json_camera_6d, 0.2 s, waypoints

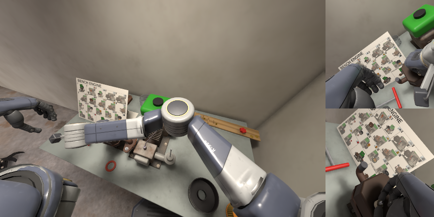R -286 139 551, 1 68 74, -19 -72 67, 3, tips 17 33 106, 18 59 108, 7 44 65, -10 42 57, -22 41 52. L -411 52 378, 0 68 73, -25 71 -66, 35, tips 15 -22 124, 21 -72 126, 4 -72 125, -13 -73 121, -28 -74 110. Base. Head 5 47. Camera 675, 0 -68 -73
{"right": {"position": [-0.286, 0.139, 0.551], "rotation": [-0.982, 0.142, -0.121, -0.186, -0.721, 0.667], "gripper": 0.003, "thumb": [0.017, 0.033, 0.106], "index": [0.018, 0.059, 0.108], "middle": [0.007, 0.044, 0.065], "ring": [-0.010, 0.042, 0.057], "little": [-0.022, 0.041, 0.052]}, "left": {"position": [-0.411, 0.052, 0.378], "rotation": [0.969, 0.179, -0.172, -0.248, 0.709, -0.660], "gripper": 0.035, "thumb": [0.015, -0.022, 0.124], "index": [0.021, -0.072, 0.126], "middle": [0.004, -0.072, 0.125], "ring": [-0.013, -0.073, 0.121], "little": [-0.028, -0.074, 0.110]}, "base": [0.000, 0.000, 0.000], "head": [0.081, 0.821]}

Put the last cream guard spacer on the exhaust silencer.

{"right": {"position": [-0.286, 0.142, 0.554], "rotation": [-0.982, 0.142, -0.121, -0.186, -0.722, 0.667], "gripper": 0.001, "thumb": [0.017, 0.034, 0.106], "index": [0.018, 0.058, 0.108], "middle": [0.007, 0.044, 0.065], "ring": [-0.011, 0.043, 0.057], "little": [-0.021, 0.041, 0.052]}, "left": {"position": [-0.411, 0.052, 0.378], "rotation": [0.969, 0.179, -0.171, -0.248, 0.709, -0.660], "gripper": 0.035, "thumb": [0.015, -0.021, 0.125], "index": [0.021, -0.072, 0.126], "middle": [0.004, -0.072, 0.125], "ring": [-0.013, -0.073, 0.121], "little": [-0.029, -0.074, 0.109]}, "base": [0.000, 0.000, 0.000], "head": [0.080, 0.821]}
